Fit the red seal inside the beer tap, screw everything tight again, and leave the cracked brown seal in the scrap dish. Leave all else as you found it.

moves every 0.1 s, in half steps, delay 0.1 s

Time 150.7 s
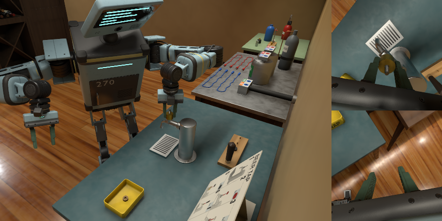C533 R387647412506591458420479444051e310607454 L510646464499600500600501495033e563591520

L499500497499564502500
L499500497499518502500
L500500500502462501500
L500500500502416501500
L500500500500398500500
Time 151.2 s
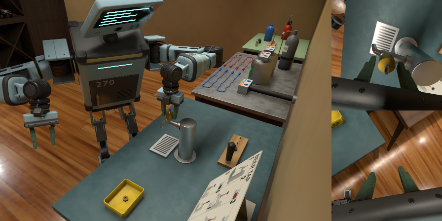C533 R387647412506591459420479444051e310607454 L509645463499600500592501461048e563591519

L500500500500394500500e501494503
L500500500500394500500
L500500500500396500500
L500500500500394500500e499488502
L500500500502396501500
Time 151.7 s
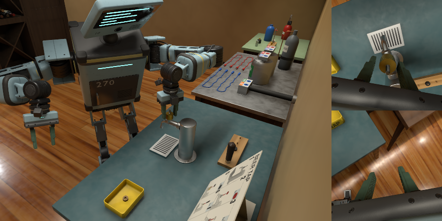C533 R387647412506591459420479444051e310607454 L509646463499600499584502555048e563590520

L500500500500396500500
L500502500500394500500
L500500500500394500500e499486502
L500500500502394501500
L500500500500396500500
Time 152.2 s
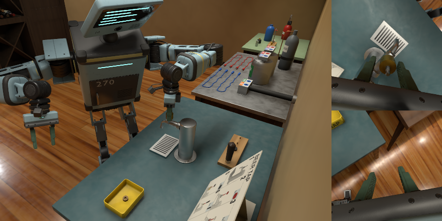C533 R387647412506591459420479444051e310606454 L509646463499600499499501600048e563588520

L500500500501394498500
L500500500500394500500e498492499
L500500500500396500500
L499500502502396501500
L500500500502394501500e497490501
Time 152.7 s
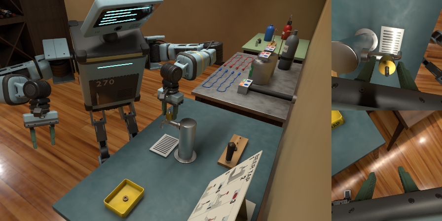C533 R387647412506591459420479444051e310606454 L509646464499600499411499545048e563586520

L500500500500394500500
L500498500501394498500
L500498500501394498500e499488502
L500500500500394500500
L500500500500396500500e497488501
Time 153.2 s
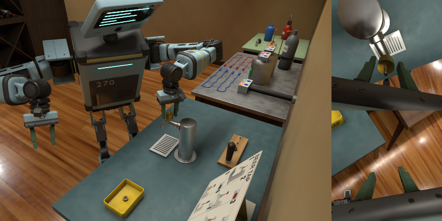C533 R387647412506591459420479444051e310607454 L509645464499600500410499457048e562583520

L500500500500394500500
L500500500500394500500
L500502500502394501500e497488501
L500500500502396501500
L500498500501402498473
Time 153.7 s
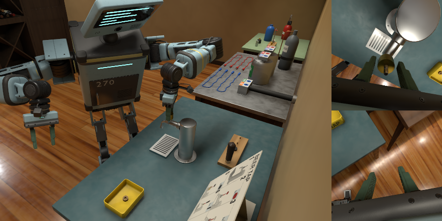C533 R387647412506591459420479444051e310607454 L509646464498600500487499401048e562581521

L500500500501438498500
L500500500500476500500
L501500498
hold
L501500498500500500500
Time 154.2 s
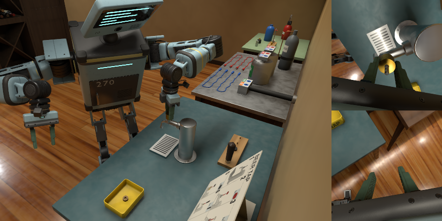C533 R387647412506591459420479444051e310607454 L509646464499600500535500406033e561579520

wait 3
L501500498500544500500
L501500498500590500500e501506498
L502500496499606502500
L502500496499608502500
L502500496497608501500e502506501
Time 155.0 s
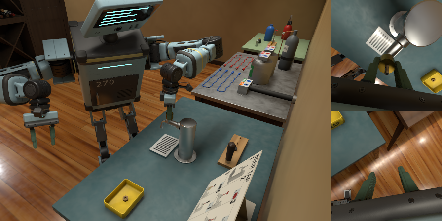C533 R387647412506591458420479444051e310607454 L509646464499600500484500401033e562581520

L502500496497608501500
L500500496497606501500
L501500494497608501500
L501500494497608501500e504510502
L501500494497608501500
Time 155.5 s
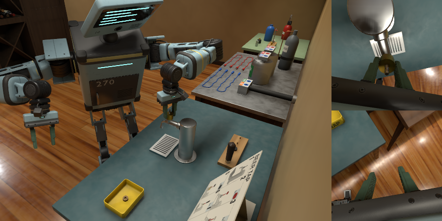C533 R387647413506591459420479444051e310607454 L509646464499600501405499470033e562584520

L501500494497608501500
L498500495498608504500e502508501
L498500495498608504500
L498500495498608504500
L498500495499606502500e500506500
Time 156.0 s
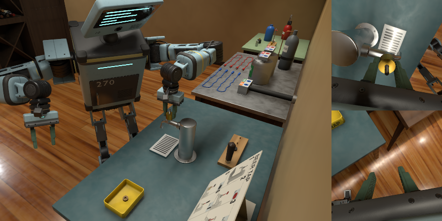C533 R387647413506591459420479444051e310607454 L510646464499600500417499556033e563586520

L498500495499606502500
L498500495499608502500
L497500497499608502500e501510498
L497500497499608502500
L497500497499610502500e499506497
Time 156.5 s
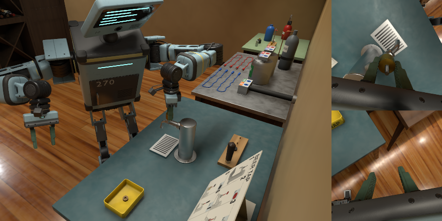C533 R387647412506591459420479444051e310607454 L510646464499600500502500600033e563588520

L497500497499608502500
L497500497499608502500
L497500497499608502500e499506497
L496500498499608502500
L496500498499608502500
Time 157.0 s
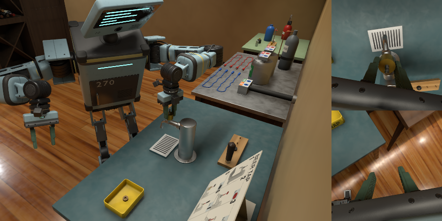C533 R387647412506591459420479444051e310607454 L510646464499600500586501552033e563590520

L498500499499608502500e500504500
L498500499499608502500
L499500497499600502515
L499500497499564502500
L500500500499516502500
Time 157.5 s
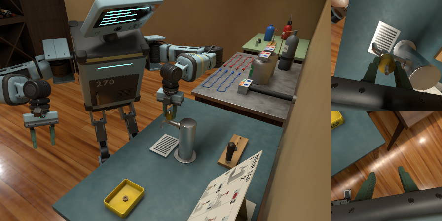C533 R387647412506591459420479444051e310606454 L509646464499600499590500457038e563592519

L500500500502458501500
L500500500502416501500e498490499
L500500500500398500500
L499500502500396500500
L500500500500394500500
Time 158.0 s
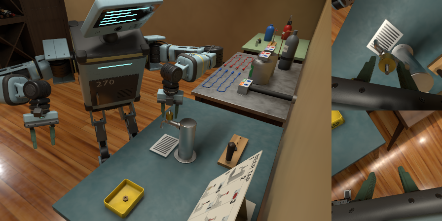C533 R387647412506591459420479444051e310606454 L509646463499600500600501498048e563591520

L500500500500394500500e498492499
L500500500500396500500
L500500500502394501500e498492499
L500500500502394501500
L500500500500394500500
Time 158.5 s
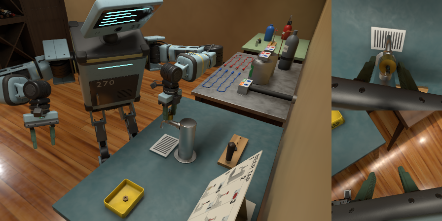C533 R387647412506591459420479444051e310607454 L509646463498600500547501588048e563589520

L500500500501394498500e501490503
L500500500501396498500
L500500500500396500500
L500500500500394500500e500492500
L500500500500394500500
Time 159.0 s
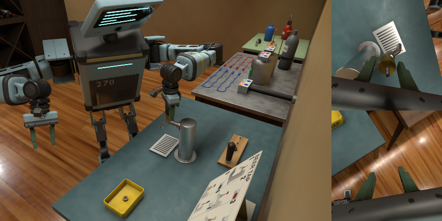C533 R387647412506591459420479444051e310607454 L509646464499600500460500592048e563588520

L500500500500394500500e497490501
L500500500500396500500
L500500500500396500500e497486501
L500500500500394500500
L500500500500394500500
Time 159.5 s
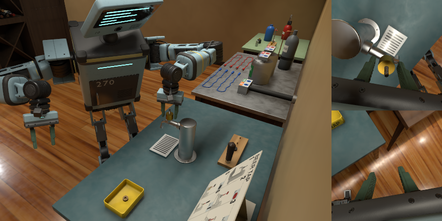C533 R387647412506591459420479444051e310606454 L509646464499600499401499516048e562585520

L500502500502394501500
L500500500502394501500e497488501
L500498500501394498500
L500498500501396498500
L500498500500396500500
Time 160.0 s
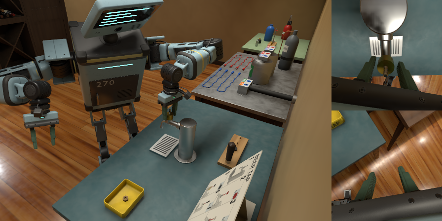C533 R387647412506591459420479444051e310607454 L509646464499600500434499425048e562582520

L500502500500396500500e497488501
L500500500500396500500
L500500500500402500472
L500500500502436501500
L500500500502476501500
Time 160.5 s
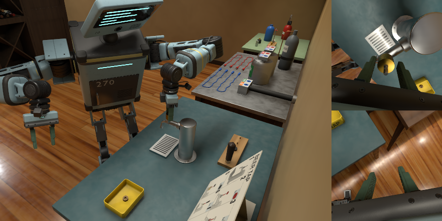C533 R387647412506591459420479444051e310607454 L509646464499600500530500405034e561580521

L501500498500494500500
hold
hold
L501500498500548500500e498496499
L501500498498594499500
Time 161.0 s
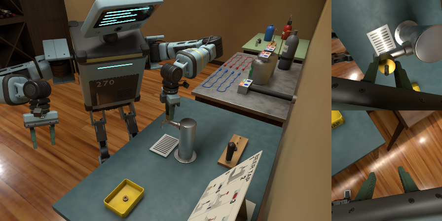C533 R387647412506591459420479444051e310607454 L509646464498600500532500405033e561580521

L502500496498608499500
L500500496500608500500
L500500496499610502500e503510499
L500500496497610501500
L500500496497610501500
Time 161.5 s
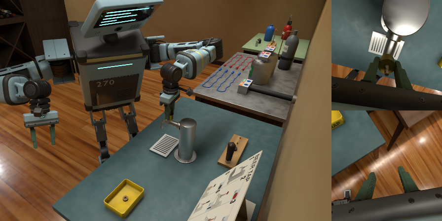C533 R387647412506591458420479444051e310606454 L509646464499600500436499423033e562583520

L500500496497610501500e504510502
L500500496497610501500
L500500496499608502500
L498500495499610502500e502506501
L498500495498610504500
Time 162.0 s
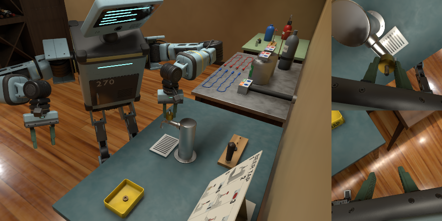C533 R387647412506591459420479444051e310607454 L510646464500600501401499515033e562585520

L498500495498610504500
L498500495498610504500e502508501
L498500495499610502500
L498500495499610502500
L497500497499610502500
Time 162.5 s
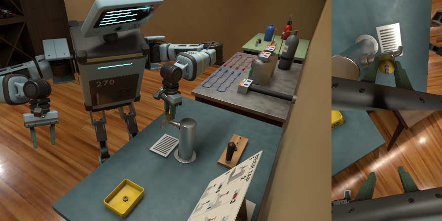C533 R387647413506591458420479444051e310606454 L510646464500600500462500593033e563588520

L497500497499610502500e499506497
L502500496499612502500
L502500496499612502500
L500500496500612500500e501506498
L499500497498612499500
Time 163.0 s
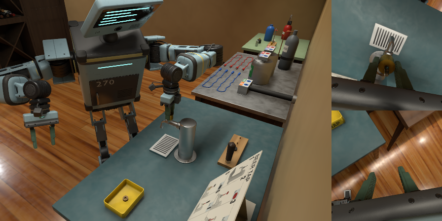C533 R387647413506591459420479444051e310607454 L510646464498600500551501586034e563590520

L497500497497612501500e500502500
L499500497499614502500
L499500497499612502500
L498502499499602502500
L498502499500566500500
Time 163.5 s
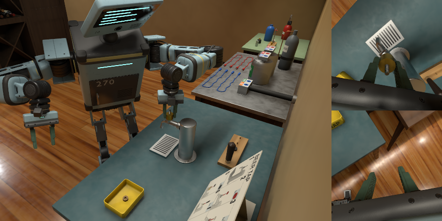C533 R387647412506591459420479444051e310606454 L510646463499600500600501500034e563591519

hold
hold
L499500502499502502500
hold
hold
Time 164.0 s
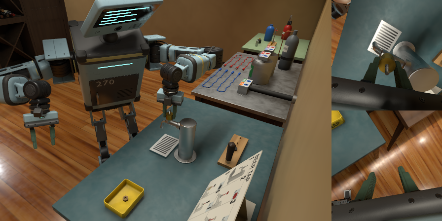C533 R387647412506591459420479444051e310606454 L509646463499600500596501472033e563592519

L499500502500502500515
Le501490503
L500500500
hold
L501496498
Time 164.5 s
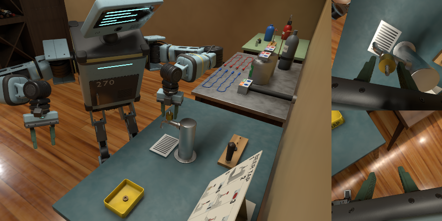C533 R387647412506591459420479444051e310607454 L509646464499600500596501471048e563591519

L500484500
L500468500
L500450500
L504442500500492500492
L520446500500458500500
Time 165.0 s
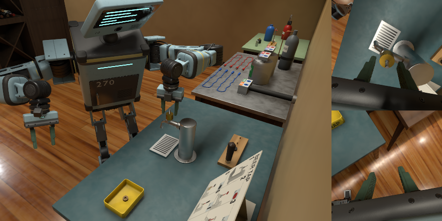C533 R387647412506591459420479444051e310607454 L509639463499600500596501471048e563588520

L540456498502422501500
L558468497502404501500e511480534
L570480496500398500500e512484536
L573492498501396498500e513496534
L576498497501394498500e512500532
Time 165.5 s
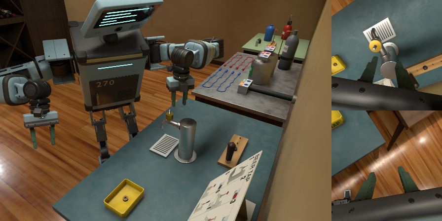C533 R387647412506591459420479444051e310607454 L521629463498600500592502539040e565583526

L574504496500394500500e511504529
L572504495500396500500e508498526
L573510498503396499500
L572512495501396498500
L571518497501396498500
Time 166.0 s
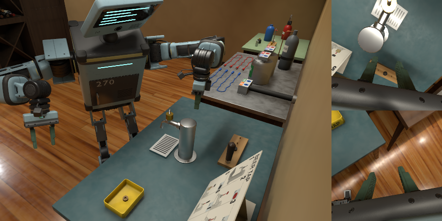C533 R387647412506591458420479444051e310606454 L542629462499600500515500599040e568583534

L570520496500396500500
L570524496500396500500e504506511
L568528495501394498500e502502510
L567530497501394498500
L565534496501394498500
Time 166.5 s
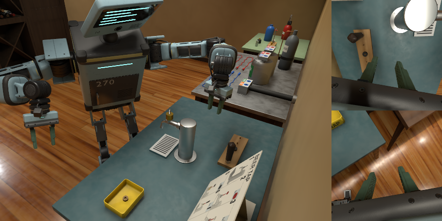C533 R387647412506591459420479444051e310606454 L562636461499600500425499566040e569586537

L562540495501396498500
L559546496501396498500
L556550497501394498500e501514494
L551552499500396500500e500510491
L545556496500396500500
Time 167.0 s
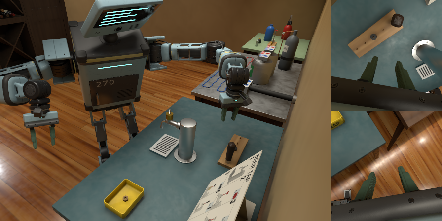C533 R387647412506591459420479444051e310607454 L579647460499600500404499472040e570590536

L539560496501396498500
L534566498501394498500
L531568499501394498500
L525570498501396498500
L519570497501396498500
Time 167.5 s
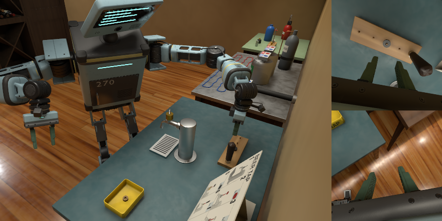C533 R387647412506591459420479444051e310607454 L590665459499600500472500404040e569597532

L512566499500408500500
L506558501500428500500e496520485
L503544499500458500500
L501526498
L500514500
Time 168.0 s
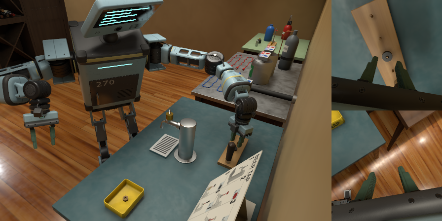C533 R387647412506591459420479444051e310607454 L593681459499600500544500410040e568603528

hold
hold
hold
L500510500501500498500
L502522501
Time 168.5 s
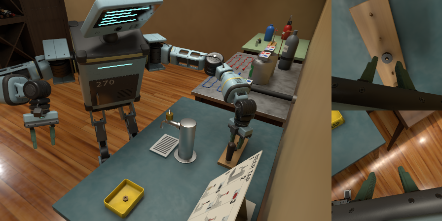C533 R387647412506591459420479444051e310607454 L593683459500600500544500410040e567604528

L502526501
L500522500
L500516500
L500510500500500500473
L500506500
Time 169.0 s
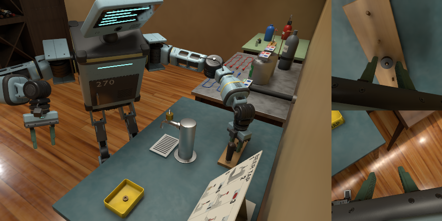C533 R387647412506591459420479444051e310607454 L593689459500600500544500410040e567607526

L500502500500498500500
hold
hold
L500482500
L498460499
